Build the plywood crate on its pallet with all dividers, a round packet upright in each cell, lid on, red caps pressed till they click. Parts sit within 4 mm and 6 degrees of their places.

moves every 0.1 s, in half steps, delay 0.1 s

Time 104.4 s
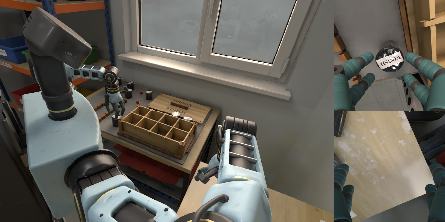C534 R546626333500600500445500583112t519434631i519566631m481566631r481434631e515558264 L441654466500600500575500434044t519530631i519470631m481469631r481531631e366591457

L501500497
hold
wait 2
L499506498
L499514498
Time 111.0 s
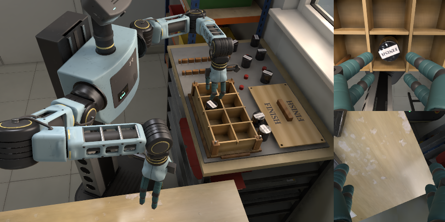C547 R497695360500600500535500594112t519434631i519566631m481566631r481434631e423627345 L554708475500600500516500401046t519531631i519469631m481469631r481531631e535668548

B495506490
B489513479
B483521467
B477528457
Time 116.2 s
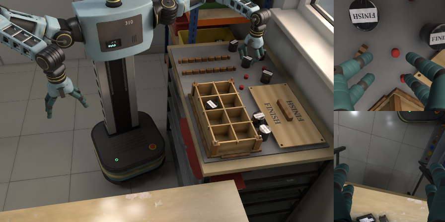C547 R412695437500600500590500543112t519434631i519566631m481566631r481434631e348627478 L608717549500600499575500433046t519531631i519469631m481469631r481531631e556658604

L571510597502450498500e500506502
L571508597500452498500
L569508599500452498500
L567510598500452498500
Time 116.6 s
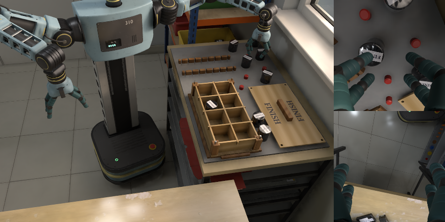C547 R412695437500600500590500543112t519434631i519566631m481566631r481434631e348627478 L621718565500600500590500457046t519531631i519469631m481469631r481531631e555658605

L565508596502452498500
L560508591502456498500
L545514571502466498500
L530518547500478498500
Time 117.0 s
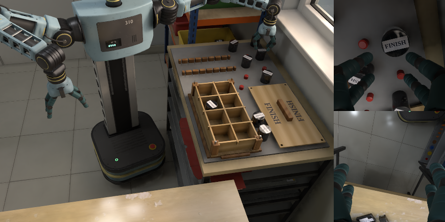C547 R412695437500600500590500543112t519434631i519566631m481566631r481434631e348627478 L632720581500600500599500483046t519531631i519469631m481469631r481531631e558659602

L515514524
hold
hold
hold
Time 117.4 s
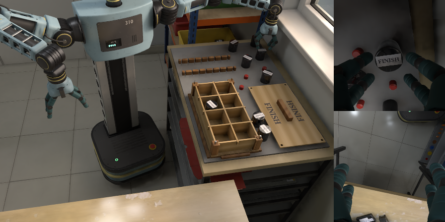C547 R412695437500600500590500543112t519434631i519566631m481566631r481434631e348627478 L635723585500600500599500490046t519531631i519469631m481469631r481531631e560660600

hold
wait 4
L496506499500498500500
L496514501
L496522501
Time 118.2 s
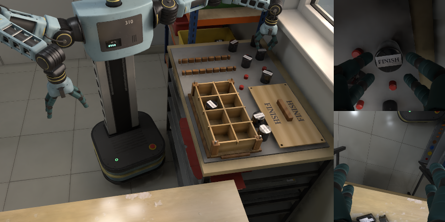C547 R412695437500600500590500543112t519434631i519566631m481566631r481434631e348627478 L634723585500600500600500490046t519531631i519469631m481469631r481531631e560660600

L496526501
L496526499
L496522499
L498514502
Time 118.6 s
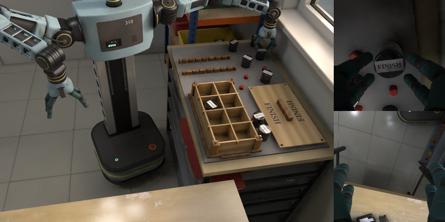C547 R412695437500600500590500543112t519434631i519566631m481566631r481434631e348627478 L634728585500600500600500491046t519531631i519469631m481469631r481531631e560660599

L498506502
L498500502500500500500
hold
L498498500
hold
Lt500495500i500504500m500505500r500496500
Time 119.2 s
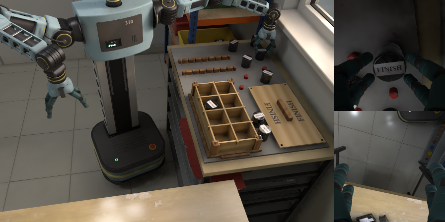C547 R412695437500600500590500543112t519434631i519566631m481566631r481434631e348627478 L634729585500600500600500490046t519531631i519469631m481469631r481531631e560660599

L498500502
Li500504500m500505500r500496500
L498498502t499500500i500504500m500505500r500496500
Li500499500m500501500r500496500
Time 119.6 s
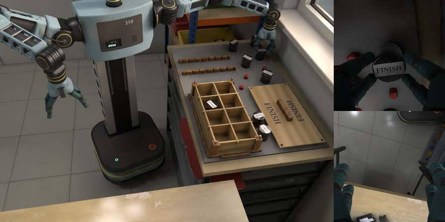C547 R412695437500600500590500543112t519434631i519566631m481566631r481434631e348627478 L634730585500600500600500491039t519527631i519472631m481473631r481527631e560660599

L498494500r500499500
L496486499t500495499i500505499m500506499r500495499
L496472499t500491498i500512498m500512497r500490498
L496446499i500513498m500512497
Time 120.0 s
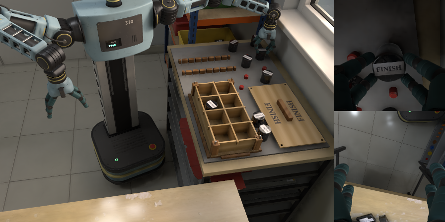C547 R412695437500600500590500543112t519434631i519566631m481566631r481434631e348627478 L634729585500600500600500491038t518527631i519472631m481474631r481525631e560660599

L494420497m500511497e495498509
L486400484t500492498i500512497m500511497r500490497e490492513
L471392462500498500500t500491498i500513497m500513497r500488497e490488515
L457400435500494500500t500489497i500515496m500514496r500487496e490488515
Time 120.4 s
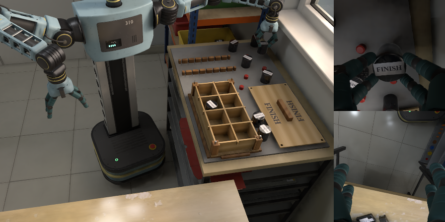C547 R412695437500600500590500543112t519434631i519566631m481566631r481434631e348627478 L633716583500600500600500491036t519526631i519474631m481476631r481524631e559659601

L442418413500492500500m500515495r500486496
L430444395500492500500i500516495
L423468388500492502500r500487496
L417486385500492502500
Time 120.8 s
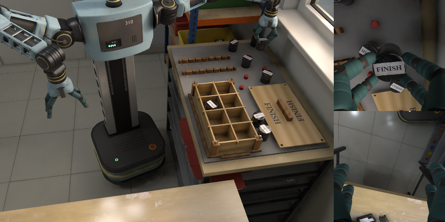C547 R412695437500600500590500543112t519434631i519566631m481566631r481434631e348627478 L624703569501600501600499495035t519525630i519474631m481476631r481524630e557657604

L413496385498492502500
L409498386498492502500
L407500388498492502500
L402500391498492502500e517512480
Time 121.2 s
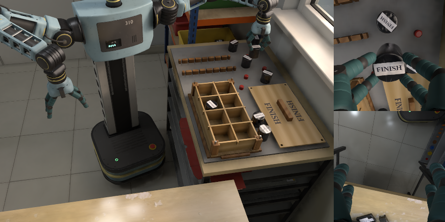C547 R412695437500600500590500543112t519434631i519566631m481566631r481434631e348627478 L610702550501600501600499499035t519526630i519474631m481476631r481524630e556657604

L400500393498492502500
L400498395500490502500
L397498399500490502500
L395498400498492502500
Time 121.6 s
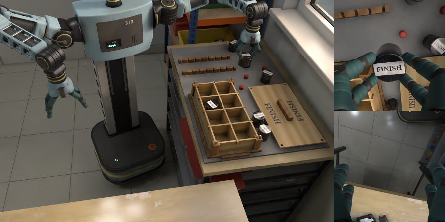C547 R412695437500600500590500543112t519434631i519566631m481566631r481434631e348627478 L595702532501600501600499505035t519526630i519474631m481476631r481524630e559658600

L391500402498492502500
L388500405498492502500
L388500407500492502500
L386500409500492502500
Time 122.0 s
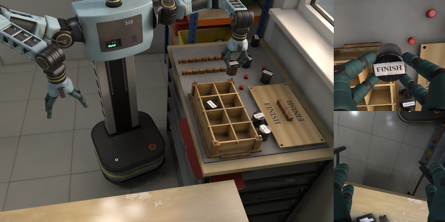C547 R412695437500600500590500543112t519434631i519566631m481566631r481434631e348627478 L577702516501600501600499509035t519526630i519474631m481476631r481524630e564660592

L383500411500492502500
L386504419498492502500
L395512429498492502500
L416530448
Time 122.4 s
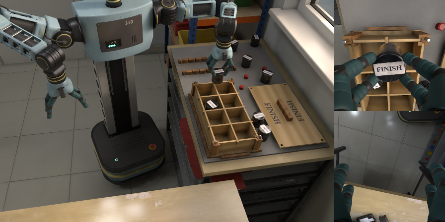C547 R412695437500600500590500543112t519434631i519566631m481566631r481434631e348627478 L559703502501600501599499514035t519526630i519474631m481476631r481524630e570664577

L446556468
L472576486
L488586496498498502500
L496582501
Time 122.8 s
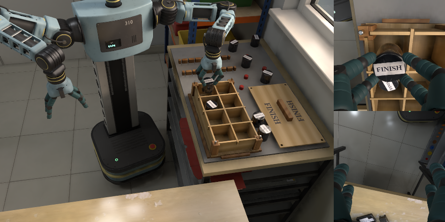C547 R412695437500600500590500543112t519434631i519566631m481566631r481434631e348627478 L550712496501600501599499516035t519526630i519474631m481476631r481524630e571668568

L498568502
L498552502
L498536502
L498522502
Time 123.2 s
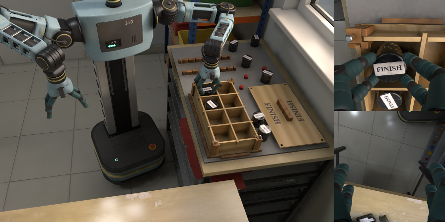C547 R412695437500600500590500543112t519434631i519566631m481566631r481434631e348627478 L550724496500600500599500517035t519526630i519474631m481476631r481524630e571671569

hold
hold
hold
L500504502t500495499i500508498m500507498r500493498
Lt500499500i500499500m500499500r500499500
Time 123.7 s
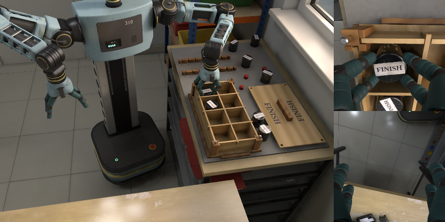C547 R412695437500600500590500543112t519434631i519566631m481566631r481434631e348627478 L550725496499600500599501517035t519526630i519474630m481477630r481524630e571671570

Lt500502500i500498500m500498500r500502500
L498502502t500503500i500496500m500496500r500503500
L498500502t500503500
L498498502
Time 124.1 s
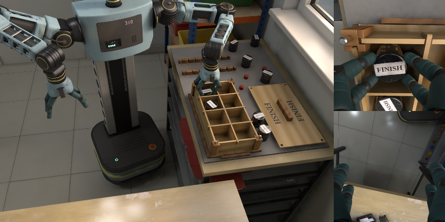C547 R412695437500600500590500543112t519434631i519566631m481566631r481434631e348627478 L550725496499600500599501517038t519528630i519474630m481475630r481527631e571671570

Lr500501500
L498494502t500503500i500495501r500501500
L498480502i500494501m500497500
L500462502500500500500i500494501
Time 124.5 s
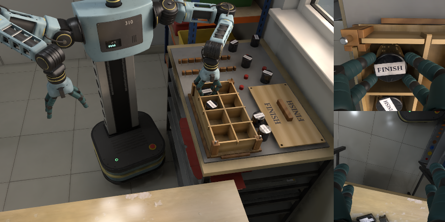C547 R412695437500600500590500543112t519434631i519566631m481566631r481434631e348627478 L550725496500600500599500517040t519529630i519473630m481473630r481528631e571671570

L511440506500496500500t499500500i500494501m500499500
L530428514500492500500t500499500i500499500m500498500r500501500
L565440529500482500500i500501500r500502500
L595462546502472500500
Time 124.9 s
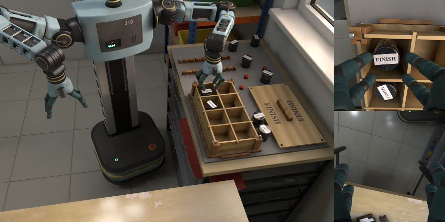C547 R412695437500600500590500543112t519434631i519566631m481566631r481434631e348627478 L553716497500600500598500519046t519530630i519468631m481471630r481528631e571669571

L617484561500464500500t500500501m500499501
L623494570500462500500m500499501
L625498576500460498500
L622498580500458498500
